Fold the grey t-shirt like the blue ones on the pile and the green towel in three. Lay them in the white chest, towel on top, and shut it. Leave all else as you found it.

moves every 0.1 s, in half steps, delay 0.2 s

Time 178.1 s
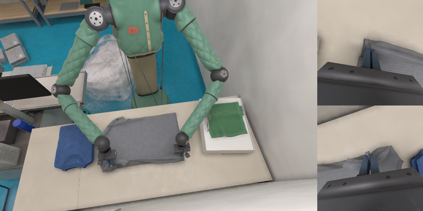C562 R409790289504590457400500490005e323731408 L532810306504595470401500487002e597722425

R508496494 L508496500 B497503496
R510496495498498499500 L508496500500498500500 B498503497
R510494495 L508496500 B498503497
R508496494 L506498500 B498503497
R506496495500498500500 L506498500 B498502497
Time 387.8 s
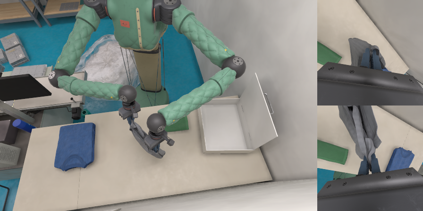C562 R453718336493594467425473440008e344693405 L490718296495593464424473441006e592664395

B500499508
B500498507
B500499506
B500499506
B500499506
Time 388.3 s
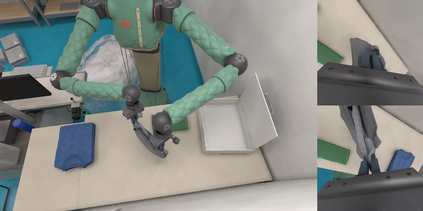C562 R458718336494594467427473438008e347693401 L496718297496593464426473438006e595664399

B500499506
B500499505
B500499504
B500499503
B500499503
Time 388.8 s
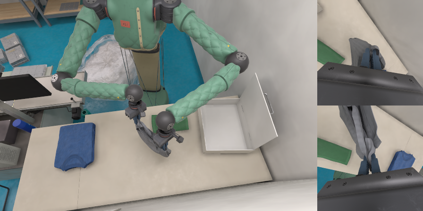C562 R462718337495594467428473436008e349693399 L500718298497593464427473437006e598664402

B500500503
hold
B500500501
hold
B500499502
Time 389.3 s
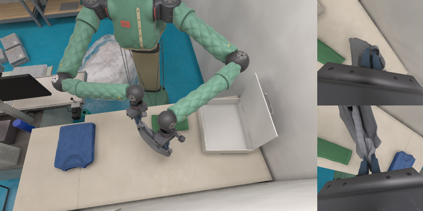C562 R463718337495594467429473435008e350693398 L502718299497593464428473436006e599664403

B500498509
B501497520
B501494531
B501492542
B501491552
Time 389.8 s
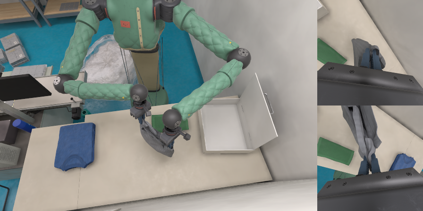C562 R471718337497594466432473432008e354693395 L511718301499593464431473433006e602664408

B501489561
B502487569
B502487572
B502487575
B502487575
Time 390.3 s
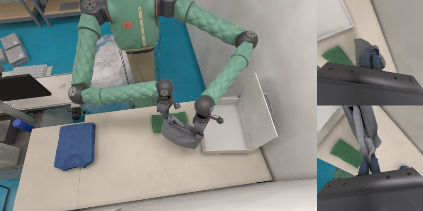C562 R509718345504594466448473419008e379693376 L556718319507593464448473419006e619664441

B502486575
B501487572
B501489565
B502490557
B501491546
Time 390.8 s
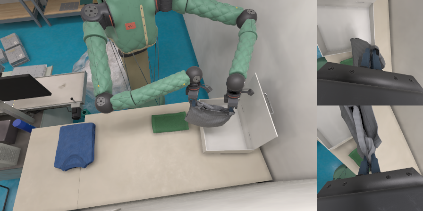C562 R551719366513594469473473408008e418693360 L604719354517593468472473408006e631664489

B500493538
B500495526
B501498512
hold
hold
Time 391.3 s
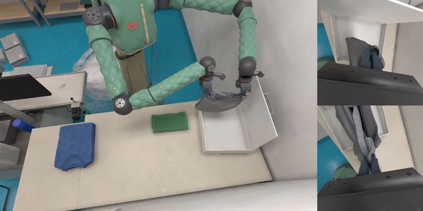C562 R570718382517594471486473405008e442693356 L623718377521593470485473405006e631664518

hold
hold
hold
R495496503
hold
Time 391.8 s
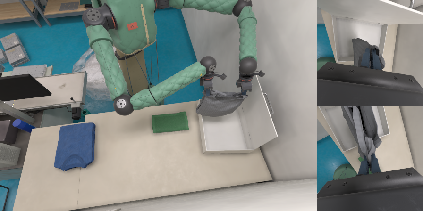C562 R570719382518594471487473405008e444693356 L624718378521593471486473405006e631664520

hold
hold
hold
hold
R498496501
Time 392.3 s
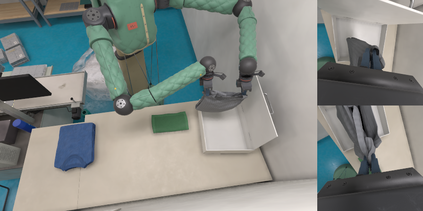C562 R570719382518594471487473405008e444693356 L624718378521593471486473405006e631664520

hold
hold
hold
hold
hold
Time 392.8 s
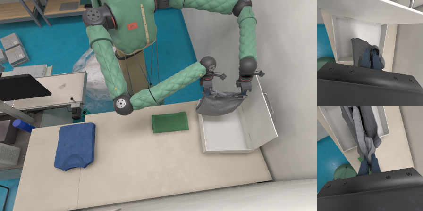C562 R570719382517594471487473405008e444693356 L624718378521593470486473405006e631664520

hold
hold
hold
hold
hold
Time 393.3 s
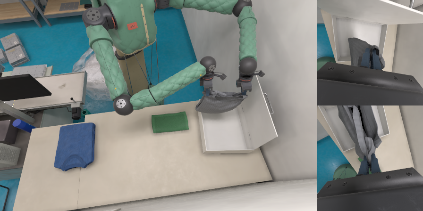C562 R570719382517594471487473405008e444693356 L624718378521593470486473405006e631664520

hold
hold
hold
hold
hold
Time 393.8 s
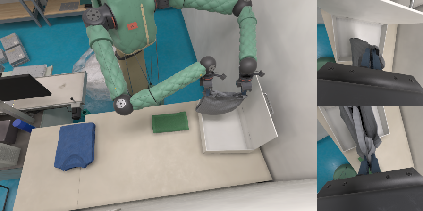C562 R570719382517594471487473405008e444693356 L624718378521593470486473405006e631664520

hold
R499496489 L499496489
R503496476498498499500 L505496478499498498500
R508494461 L509496465
R511494451498498499500 L511494457497498497500
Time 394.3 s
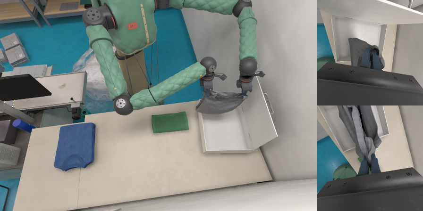C562 R571718380518594471487473405008e444693356 L625718376521593470486473405006e631664519

R512494447498498499500 L512494454
R511494451496496499500 L514494454497498497500
R511492451 L512492454497498497500e482500442
R511494451498498501500 L512490455497498497500
R511494451498498501500e516486503 L512490454497498497500
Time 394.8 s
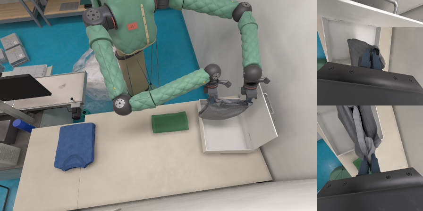C562 R575718366518593469489471405008e443690355 L629718364524592469487471405006e628665509

R513492450496496499500e514484502 L514494454497496497500
R511492449 L512494454
R511496449496498499500 L512494454497498497500
R511494449 L512492454497498497500
R513494450498496499500 L512494455497498497500
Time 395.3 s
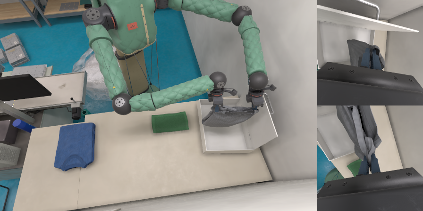C562 R579717352519593468491469405008e444687355 L634717351526591468488470405006e625664498

R513498452498496501500 L512496455497498497500
R512500454496498501500 L512500455497498497500
R512506454496500499500 L513506456495498494500
R510512455497500497500 L511512457496500493500e463514436
R510518455495500496500 L512518455496500493500e460512433
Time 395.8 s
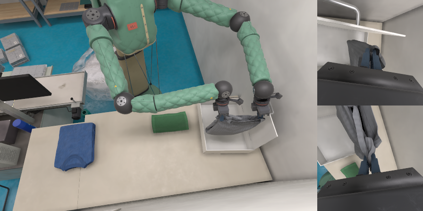C562 R584718338519592466492467406008e447684355 L638718337529589466489468406006e619665486

R511520457 L511518457496500493500
R509516465496500499500e529502513 L506516466496502493500
R505510476e526500512 L505510476
R501502490e522502511 L501502490499500498500
L498496499
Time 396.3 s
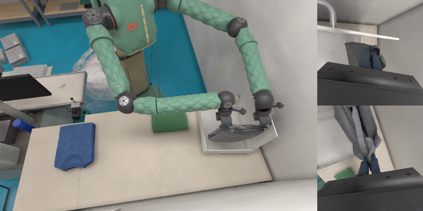C562 R588724326520591463491464407008e449685356 L642724326534586463486466407006e614667476

hold
hold
hold
hold
R498498501
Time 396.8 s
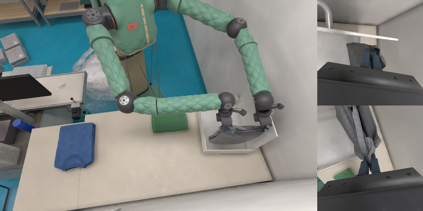C562 R588724326520590463491464407008e450685356 L643724325535586462485465407006e613667474

R499496502 L498498501
L498496501
hold
hold
hold
